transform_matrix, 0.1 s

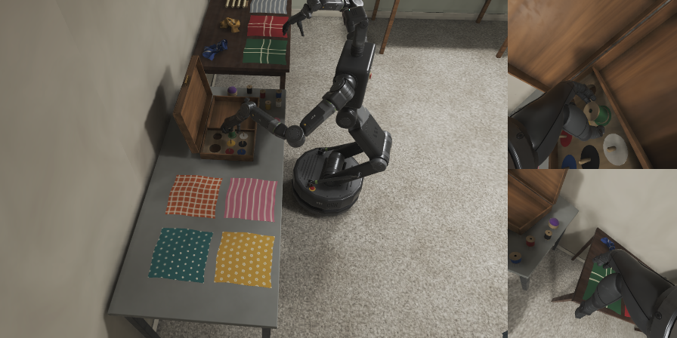R 421 -301 1122, 0 1 -100, 98 17 0, 96, tips 15 -12 123, 21 106 124, 4 106 125, -13 107 122, -28 104 102. L 579 389 865, 0 0 -100, -96 -27 0, 54, tips 15 -12 125, 24 -81 125, 6 -81 126, -10 -39 63, -22 -39 58. Base. Camera -55 1702 2336, 22 -58 -78, -94 -34 -2
right matrix: -0.173 0.985 0.000 0.421 0.985 0.173 0.005 -0.301 0.005 0.001 -1.000 1.122; gripper: 0.096; thumb: 0.015 -0.012 0.123; index: 0.021 0.106 0.124; middle: 0.004 0.106 0.125; ring: -0.013 0.107 0.122; little: -0.028 0.104 0.102
left matrix: 0.268 -0.963 0.003 0.579 -0.963 -0.268 -0.005 0.389 0.005 -0.002 -1.000 0.865; gripper: 0.054; thumb: 0.015 -0.012 0.125; index: 0.024 -0.081 0.125; middle: 0.006 -0.081 0.126; ring: -0.010 -0.039 0.063; little: -0.022 -0.039 0.058
base: 0.000 0.000 0.000

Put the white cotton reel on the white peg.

right matrix: -0.173 0.985 0.001 0.421 0.985 0.173 0.005 -0.301 0.005 0.002 -1.000 1.122
left matrix: 0.268 -0.963 0.003 0.579 -0.963 -0.268 -0.004 0.389 0.005 -0.002 -1.000 0.865; middle: 0.006 -0.082 0.126; ring: -0.010 -0.040 0.066; little: -0.022 -0.039 0.059
